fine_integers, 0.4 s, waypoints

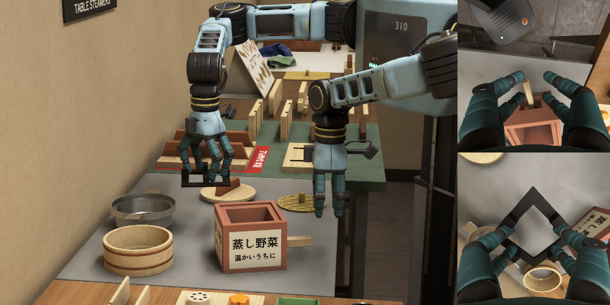R 472 -169 987, 0 -1 -100, -34 94 -1, 54, tips 18 -35 131, 19 35 131, -19 35 131, -19 -35 131. L 334 91 961, 0 0 -100, 51 86 0, 26, tips 19 21 131, 19 -21 131, -19 -21 131, -19 21 131. Base. Camera 1153 1245 1471, -44 -85 -27, -89 46 -1
47226,-16901,98719,5406,-30929,153,5442,1816,-3539,13074,1857,3522,13082,-1857,3489,13109,-1857,-3497,13114,33430,9070,96130,8262,30277,50,2576,1856,2112,13073,1857,-2084,13110,-1857,-2131,13130,-1857,2109,13113,0,0,0

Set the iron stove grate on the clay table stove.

46791,-2499,101082,6904,-30658,18,4002,1853,-2880,13024,1857,2350,12891,-1857,2422,12984,-1857,-2394,12986,33413,9088,96115,8262,30278,37,2608,1856,2057,13077,1857,-2104,13110,-1857,-2117,13131,-1857,2119,13107,5,-2,0
